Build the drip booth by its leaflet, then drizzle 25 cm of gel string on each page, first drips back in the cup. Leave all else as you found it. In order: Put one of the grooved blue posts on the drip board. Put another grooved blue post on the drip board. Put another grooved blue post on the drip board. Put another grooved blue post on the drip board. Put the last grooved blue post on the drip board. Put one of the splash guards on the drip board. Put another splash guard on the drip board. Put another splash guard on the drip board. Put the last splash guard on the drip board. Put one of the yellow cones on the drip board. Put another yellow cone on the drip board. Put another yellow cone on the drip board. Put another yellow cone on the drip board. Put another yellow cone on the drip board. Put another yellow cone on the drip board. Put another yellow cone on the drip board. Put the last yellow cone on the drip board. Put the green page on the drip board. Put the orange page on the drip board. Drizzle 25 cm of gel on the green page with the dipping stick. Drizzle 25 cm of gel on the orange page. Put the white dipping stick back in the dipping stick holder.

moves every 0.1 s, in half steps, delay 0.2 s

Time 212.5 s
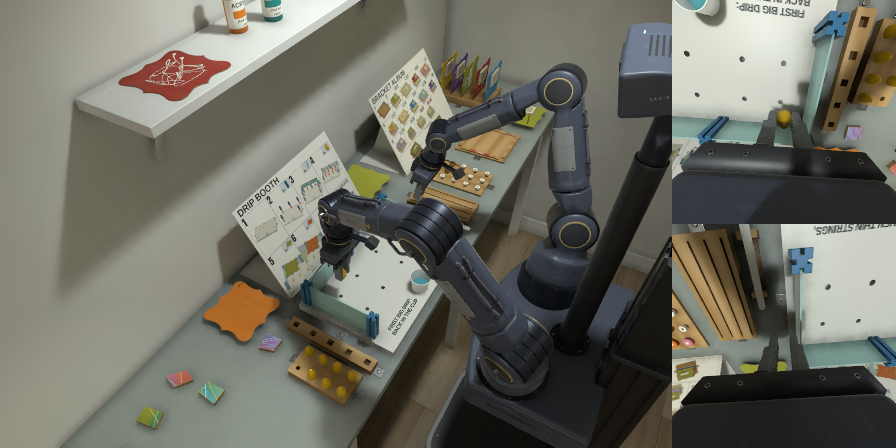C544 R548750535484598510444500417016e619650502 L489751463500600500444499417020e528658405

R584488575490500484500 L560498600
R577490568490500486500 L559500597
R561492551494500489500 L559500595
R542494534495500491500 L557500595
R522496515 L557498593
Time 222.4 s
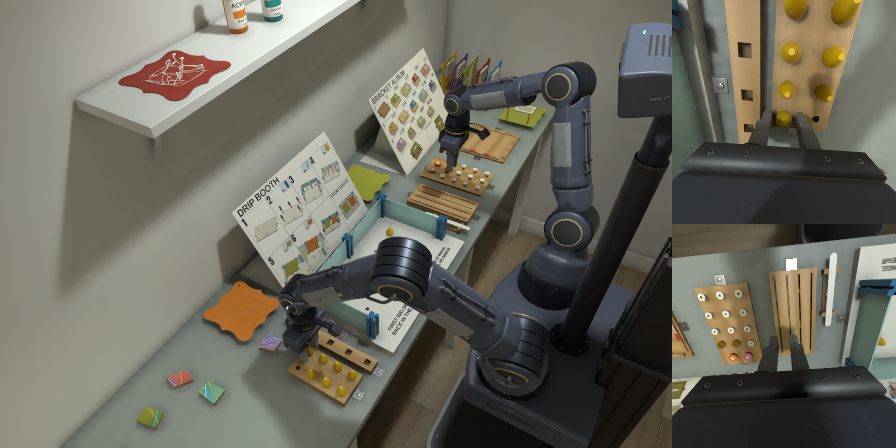C544 R573747558500600500444500417016e622653508 L463776418500600500444500417034e514666388

hold
hold
hold
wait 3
L502474500
L502448500
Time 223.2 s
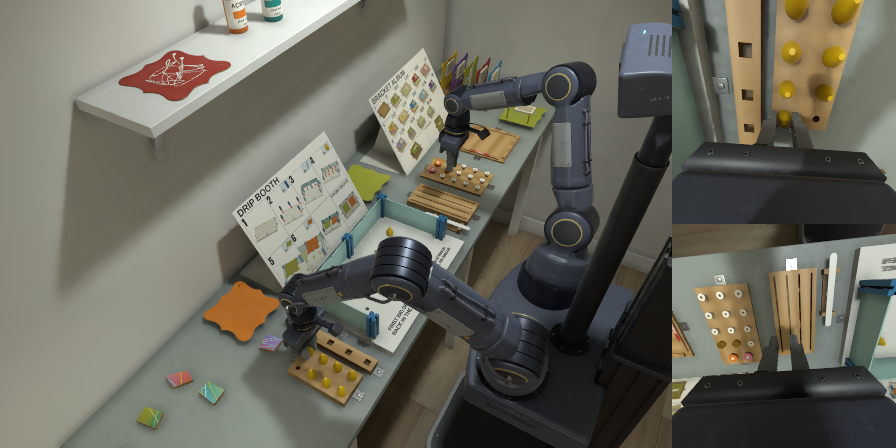C544 R573747558500600500444500417016e622653508 L463776418500600500444500417020e514666388

L503418505
L508404511
L521406535
L536424560
L549450582
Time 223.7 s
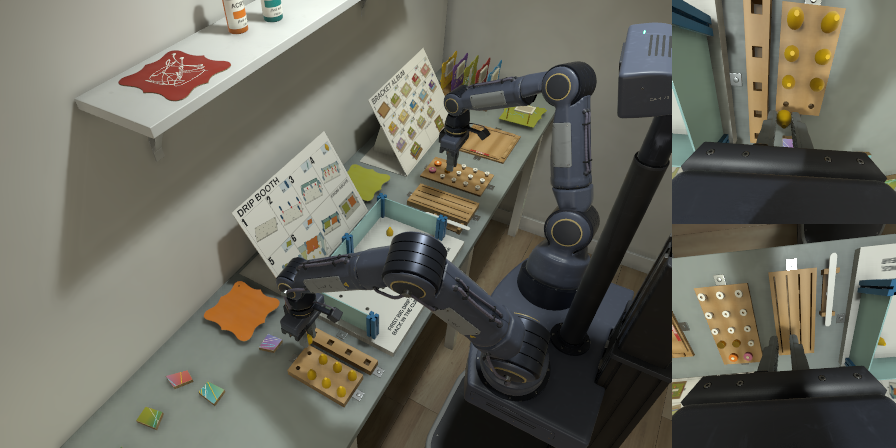C544 R573747558500600500444500417016e622653508 L464759420500600500444500417020e523659385

L553478593
L557496597
L556500599
L558500599
L558498599
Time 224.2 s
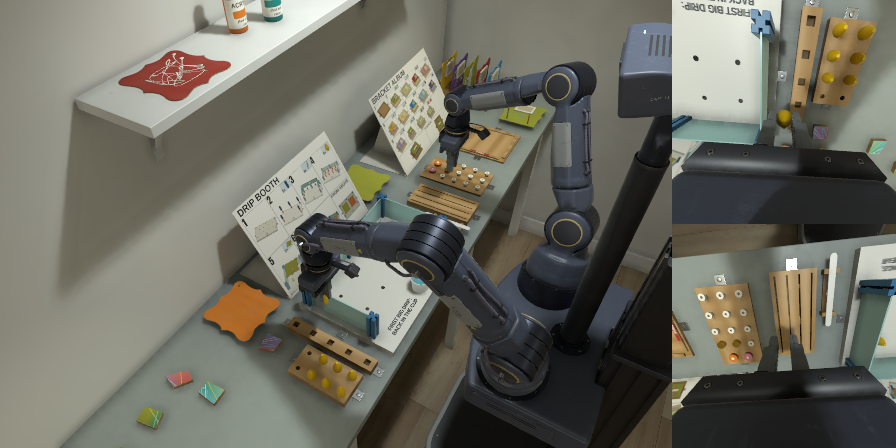C544 R573747558500600500444500417016e622653508 L477751443500600500444500417020e527657394

L558500599
L558500599
L557500597
L557500597
L557500597
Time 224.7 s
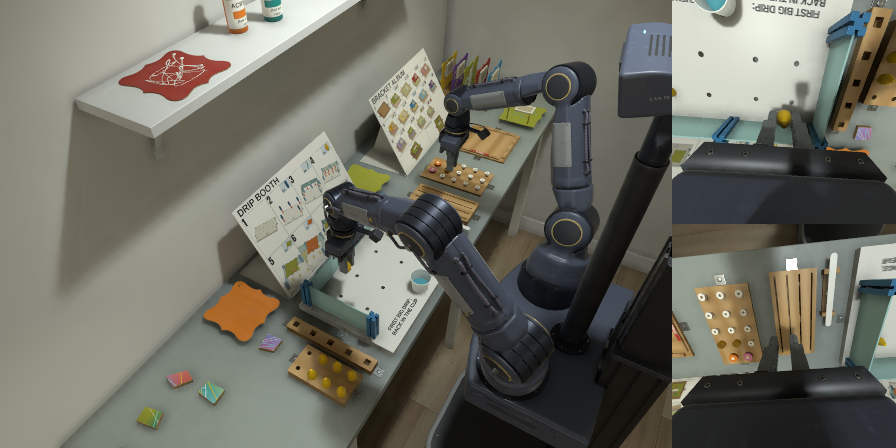C544 R573747558500600500444500417016e622653508 L492751469500600500444500417020e529659409

L555500595500500500500
L552508590
L547520580
L534532555
L521540533e495528534
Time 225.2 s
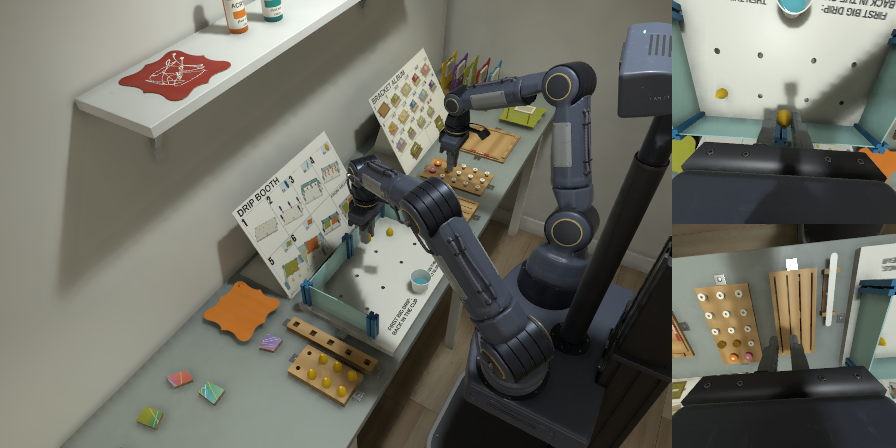C544 R573747558500600500444500417016e622653508 L506752494500600499444499417020e533666428

L510548518
L503552507
L502550500
L501542496
L501530496
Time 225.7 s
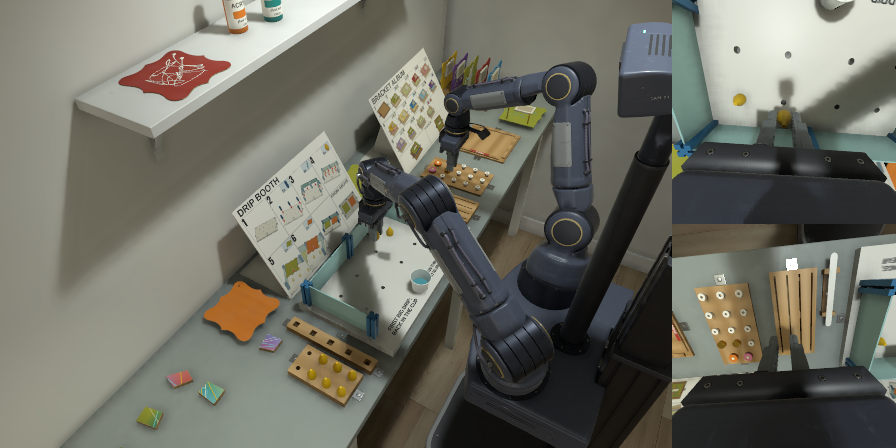C544 R573747558500600500444499417016e622653508 L511764502500600499444500417020e531672434

L500518498
L500510498
L500506498
hold
hold
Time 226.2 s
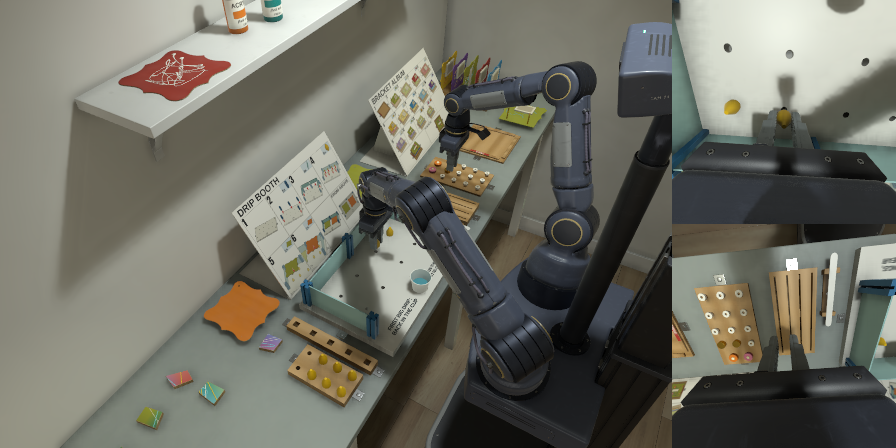C544 R573747558500600500444499417016e622653508 L511770502500600500444500417020e531674436

hold
hold
hold
L501498496
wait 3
L501504496
L499510496
L498512498
L500510498
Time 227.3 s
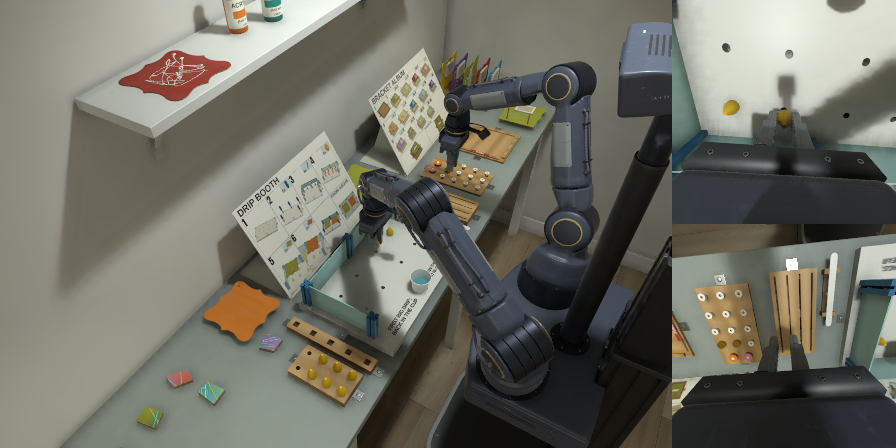C544 R573747558500600500444499417016e622653508 L511771501500600500444500417020e530675436

L500510498
L500512498
L500516498
L501518496
L501512496
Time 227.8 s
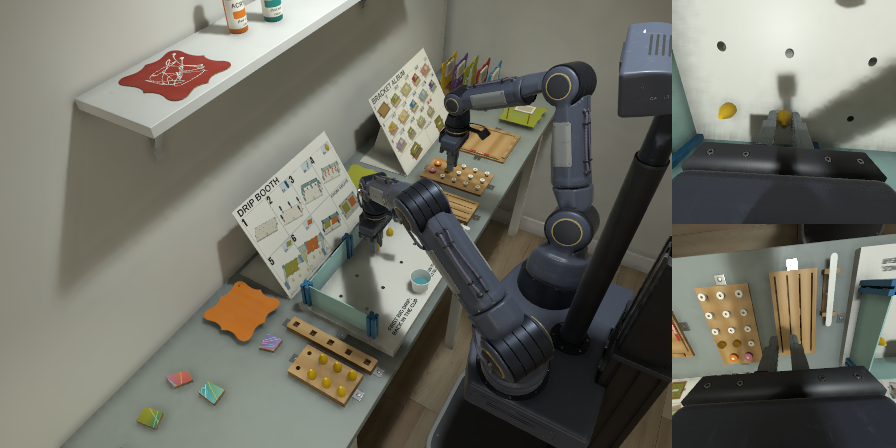C544 R573747558500600500444499417016e622653508 L510775501500600500444500417020e530676437

L501504496500500502500
hold
hold
L501504496500500500514
hold
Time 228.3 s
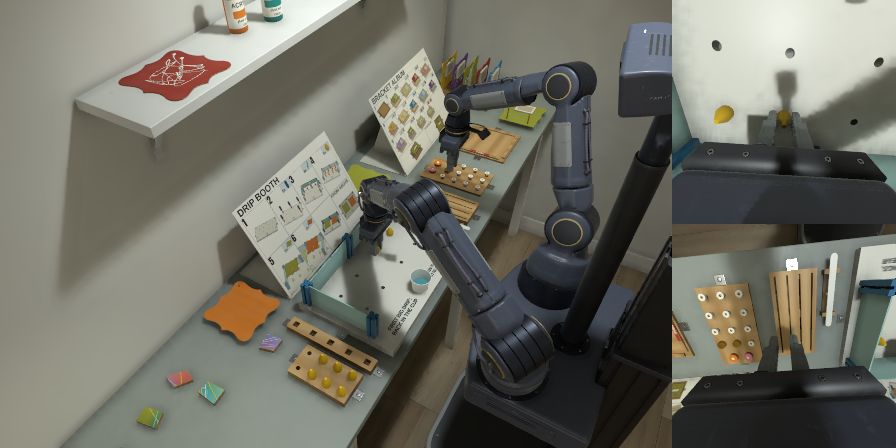C544 R573747558500600500444499417016e622653508 L511776501500600500444500417020e530676437

hold
hold
L500494498
L500474498
L500450498
L500422500
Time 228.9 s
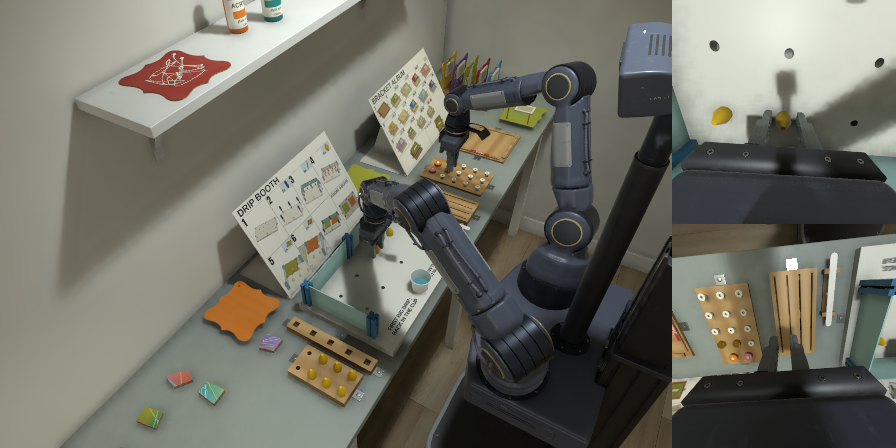C544 R573747558500600500444499417016e622653508 L511777501500600500444499417034e530676437

L499404496
L492402483
L485418462
L473452433
L463484410
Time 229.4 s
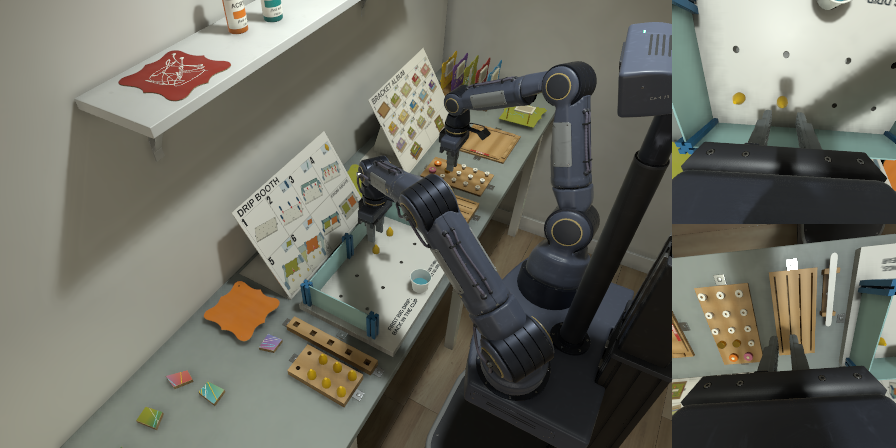C544 R573747558500600499444499417016e622653508 L509756499499600500444500417034e533667428

L454500396
L455502394
L456502397
L455500394
L456500399
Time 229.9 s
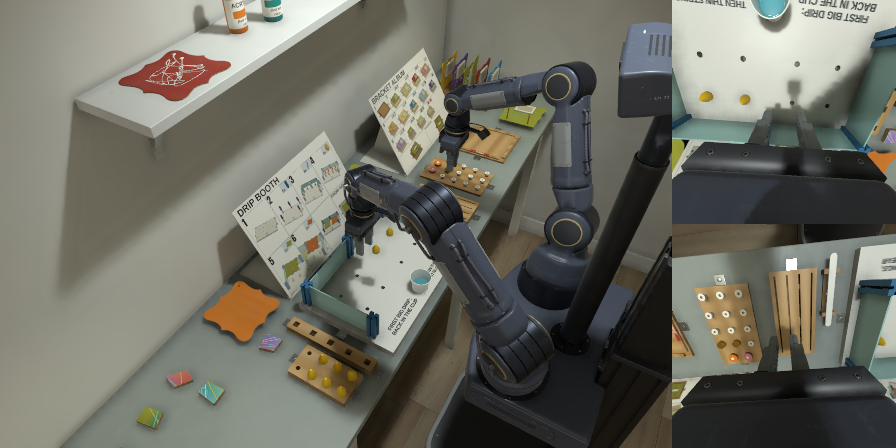C544 R573747558500600499444499417016e622653508 L499752476500600500444500417034e530659410

L456500399
L456502399
L454502396500500500500
L455502394
L456500397
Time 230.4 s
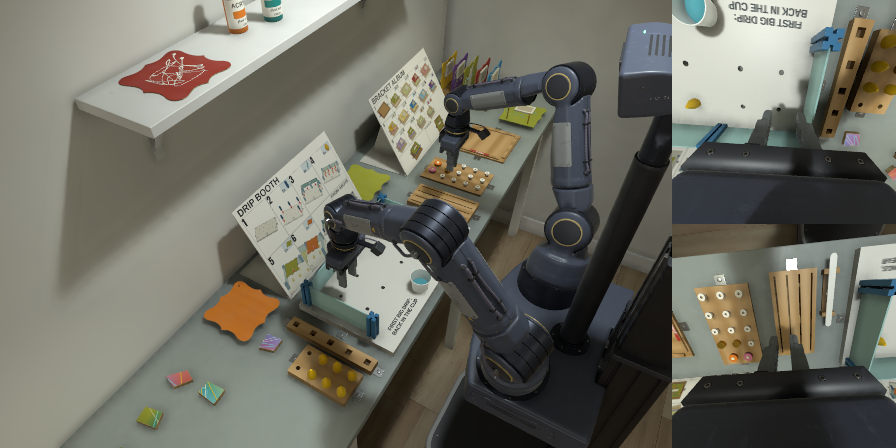C544 R573747558500600499444499417016e622653508 L487753450500600500444500417034e529655394

L456500397
L454500396
L456502399
L456502399
L461510407
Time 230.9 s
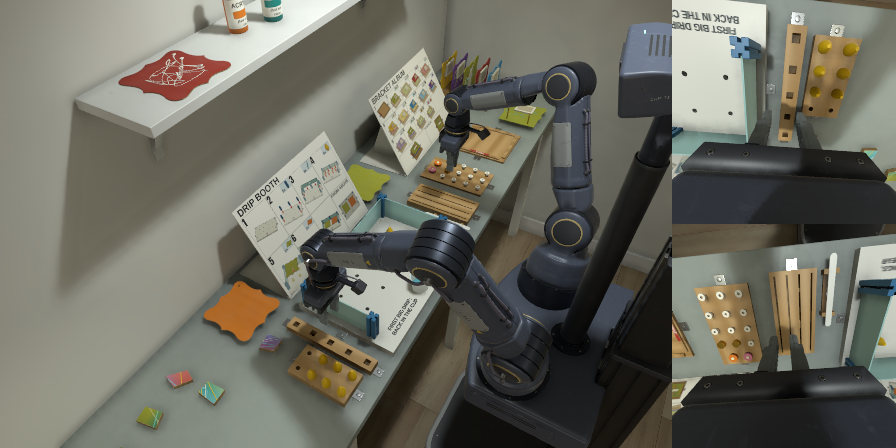C544 R573747558500600500444499417016e622653508 L475753423500600500444500417034e529655382

L465520420
L476532444500500500500
L485540465
L494544483
L499538492
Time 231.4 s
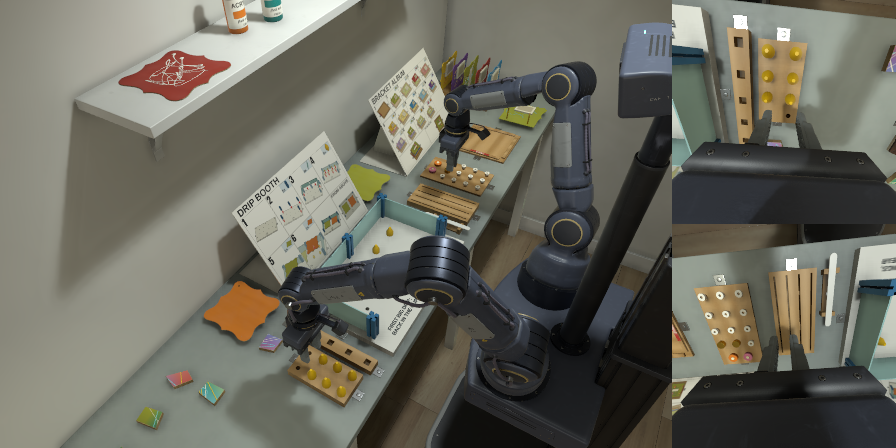C544 R573747558500600500444500417016e622653508 L466758404500600500444500417034e526658377

L501528496
L502518498
L502510500
L502506500
hold
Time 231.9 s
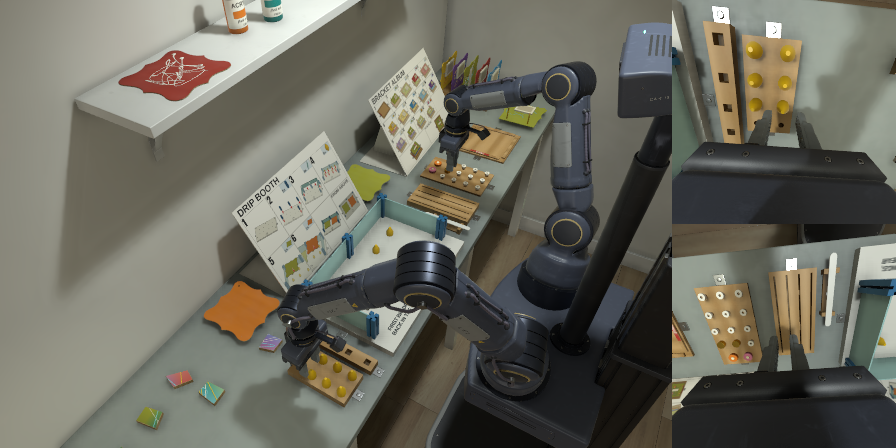C544 R573747558500600500444500417016e622653508 L465767402500600500444500417034e522660378

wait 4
L502500500
hold
hold
hold
L504508501
L504518503
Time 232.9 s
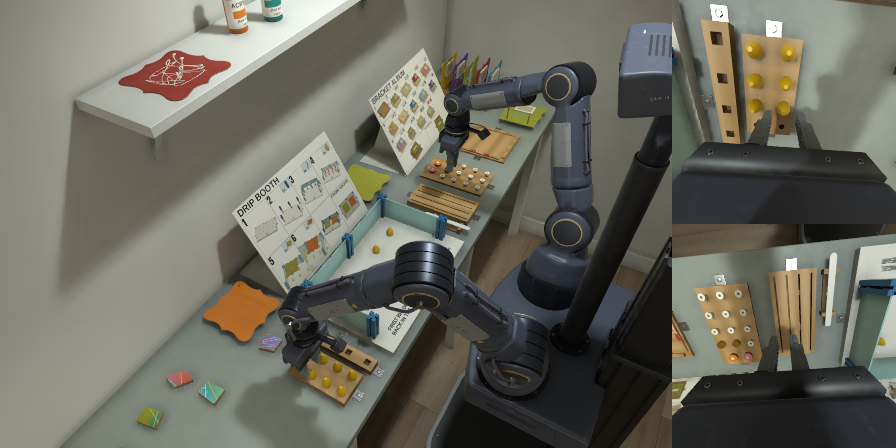C544 R573747558500600500444500417016e622653508 L465767402500600500444500417034e522660379

L504528501
L502532498
L502530498
L502526498
L500514498
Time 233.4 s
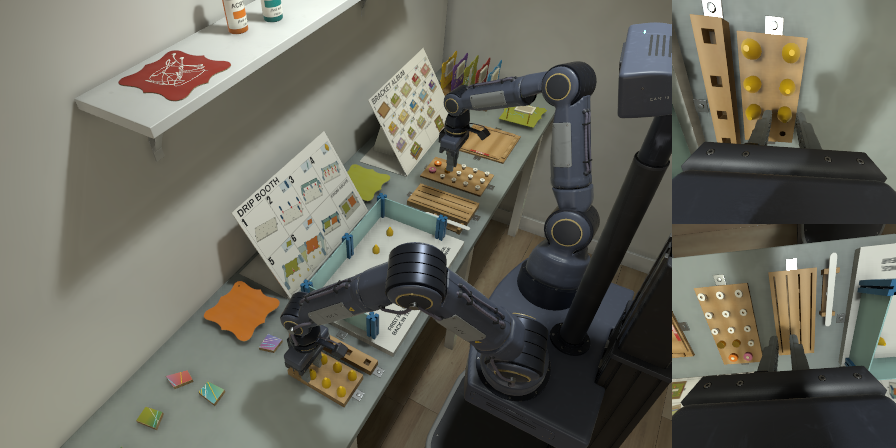C544 R573747558500600500444500417016e622653508 L466774403500600500444500417034e519663380

hold
hold
L502498500500500500466
hold
hold
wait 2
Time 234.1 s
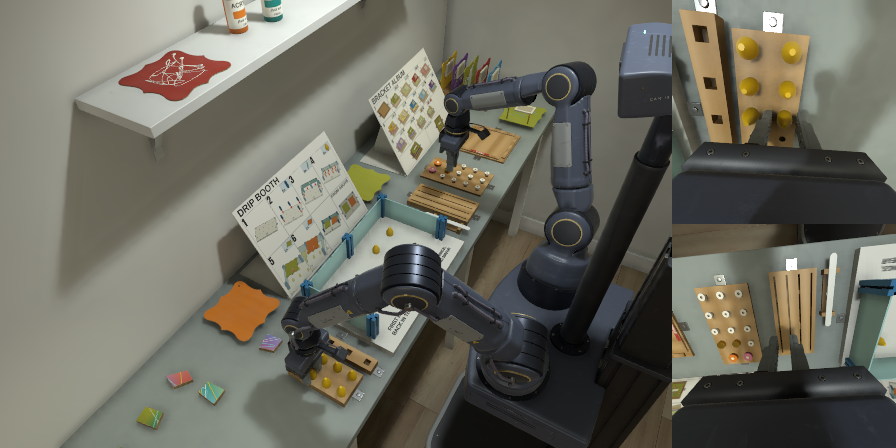C544 R573747558500600500444500417016e622653508 L465776403500600500444500417034e518663380

hold
hold
hold
L502476500
L502448500
L503418505
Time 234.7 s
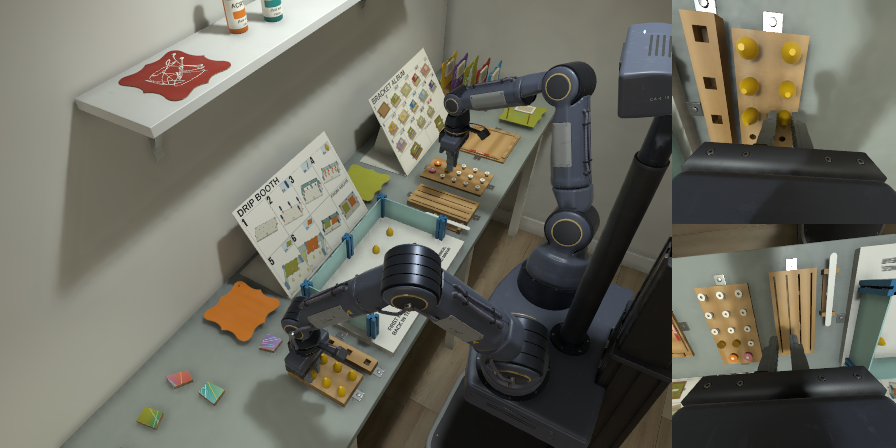C544 R573747558500600500444500417016e622653508 L465775403500600500444500417020e518663380

L506404511
L515406537
L525422562
L534452586
L540476599
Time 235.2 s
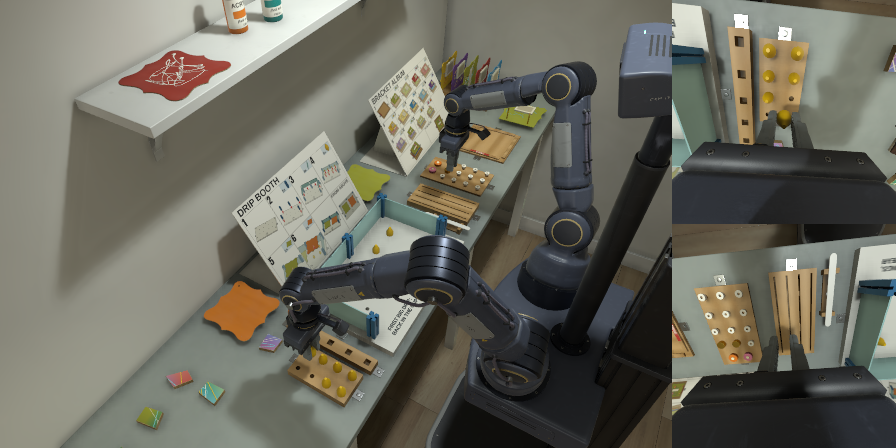C544 R573747557500600500444500417016e622653508 L468753410500600500444500417020e529655378

L542496603500500500500
L543498607
L541500605
L541498605
L543500607
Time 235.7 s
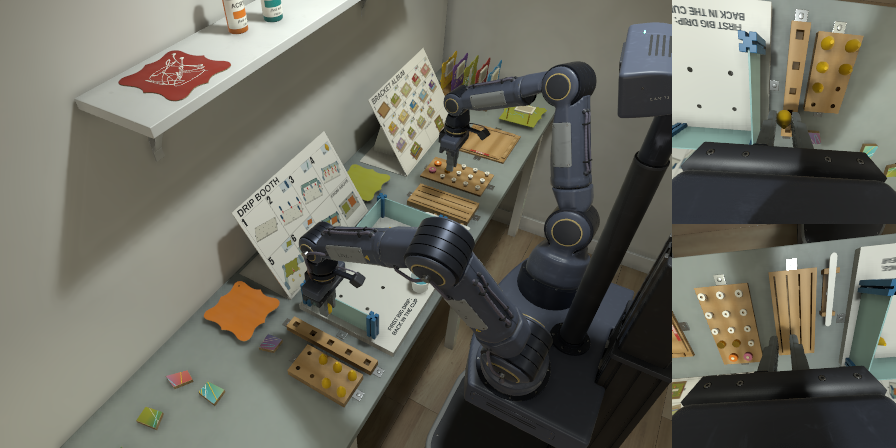C544 R573747558500600500444500417016e622653508 L479750436500600500444500417020e529655389

L543500607
L542500603
L542502601
L539510597
L533520582e492526557
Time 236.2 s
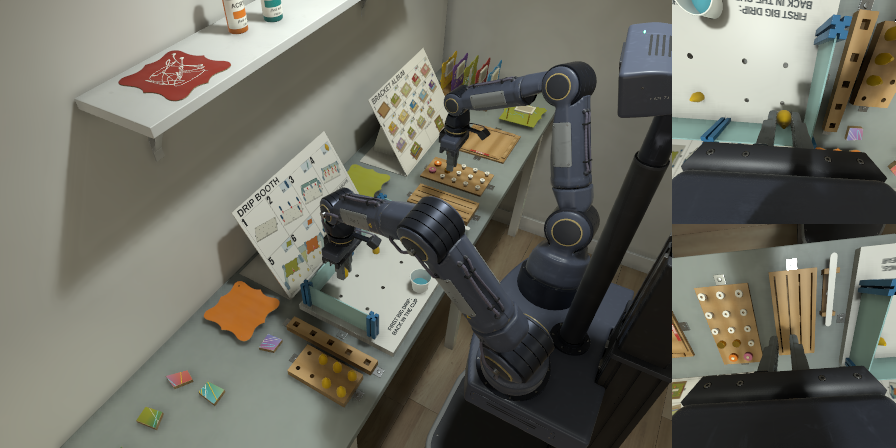C544 R573747558500600500444500417016e622653508 L490751464500600500444500417020e528658405

L524532558
L517542537
L508548517
L505550509
L502546502
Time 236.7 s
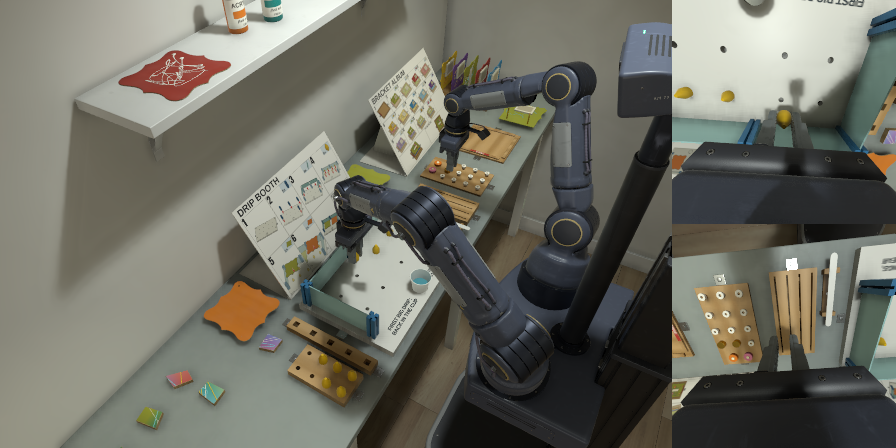C544 R573747558500600500444499417016e622653508 L495760479500600500444500417020e526664417

L500542498
L501530496
L501518496
L500508498
L500506498
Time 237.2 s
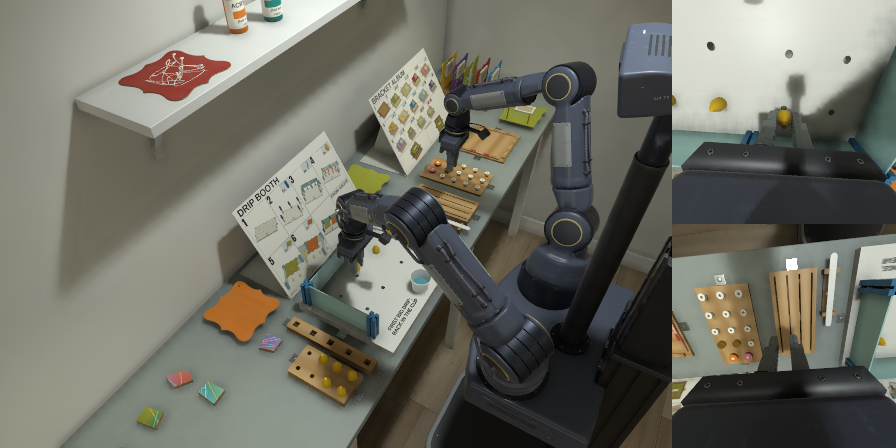C544 R573747558500600500444499417016e622653508 L496770479500600500444500417020e524668420

hold
hold
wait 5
L500506498
L500512498
L500512498
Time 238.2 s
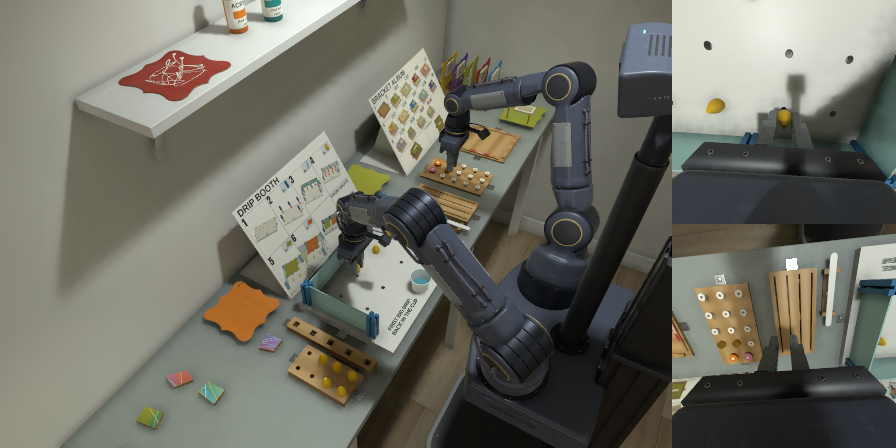C544 R573747558500600500444499417016e622653508 L495771479500600500444500417020e524668420

L500508498
L500510498
L502514498
L502516498
L501518496
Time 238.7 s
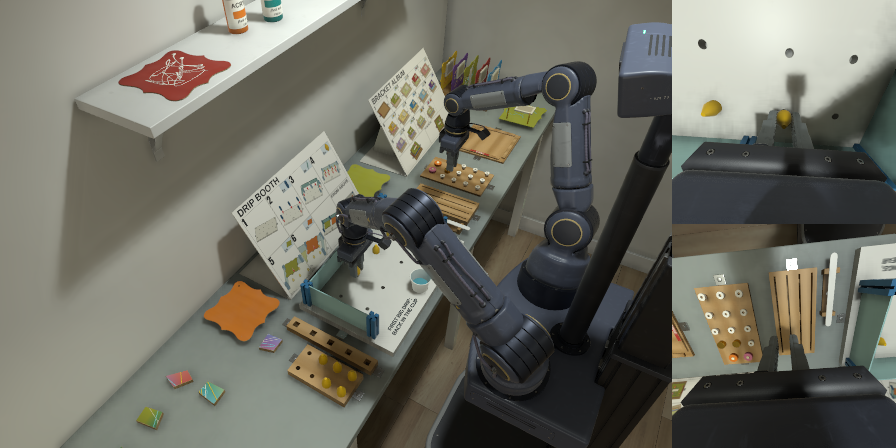C544 R573747558500600500444499417016e622653508 L495774479500600500444500417020e523670422

hold
L500504498
hold
hold
L500502498500500500514
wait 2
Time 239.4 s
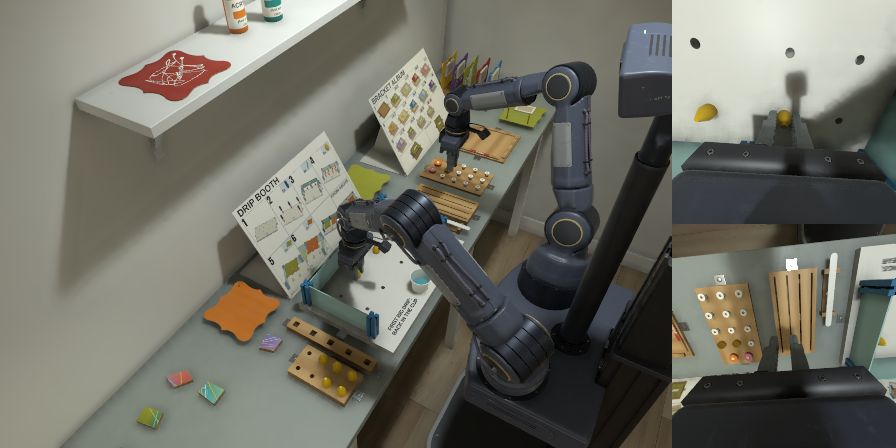C544 R573747558500600500444499417016e622653508 L495776479500600500444500417020e523670422

hold
hold
hold
L502486498
L502466498
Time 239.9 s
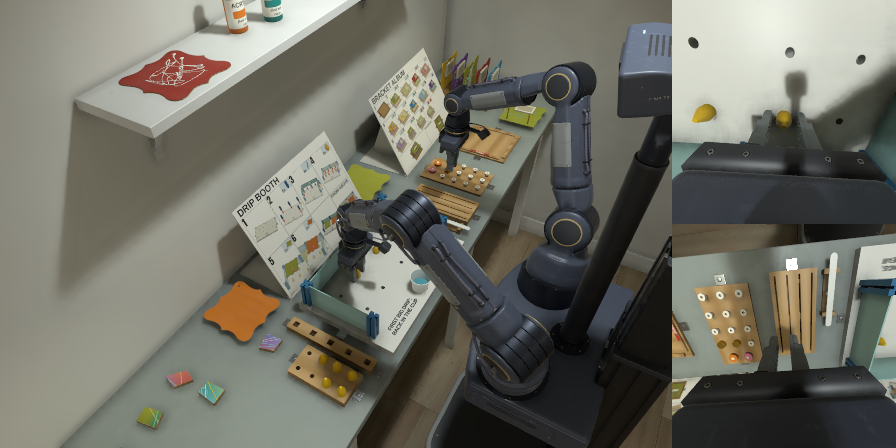C544 R573747558500600500444499417016e622653508 L495777479500600500444500417034e522671422

L500440498
L500414498
L497402492
L495404479
L486430454
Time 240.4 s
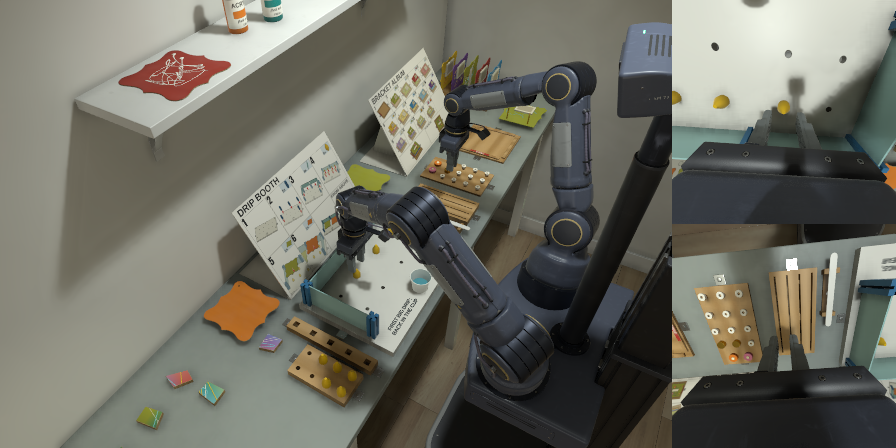C544 R573747558500600500444499417016e622653508 L495758478500600500444500417034e526664417

L475468424
L466496400
L465502394
L465502394
L466502398
